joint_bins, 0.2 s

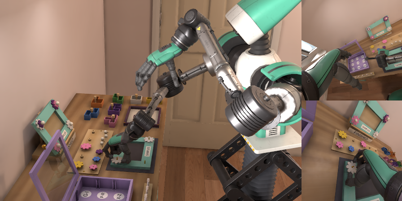R joints 65 16 -79 86 24 -97 101, 538 -28 813, 0 1 -100, 81 -59 -1, 23, tips 17 20 107, 17 73 108, 6 44 66, -10 42 59, -22 41 53. L joints 110 49 -63 122 81 -105 68, 419 125 1188, 0 0 -100, -100 0 0, 96, tips 15 12 123, 21 -106 124, 4 -106 125, -13 -107 122, -28 -104 102. Torso joints 252. Camera 616 1190 1617, -15 -90 -41, -99 15 2

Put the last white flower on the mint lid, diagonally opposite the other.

128 128 128 128 128 128 128 70 127 126 128 127 130 128 128 128 128 128 128 128 128 128 128 128 128 128 128 128 128 128 255 128 128 128 128 128 128 128 128 128 128 128 128 128 128 128 128
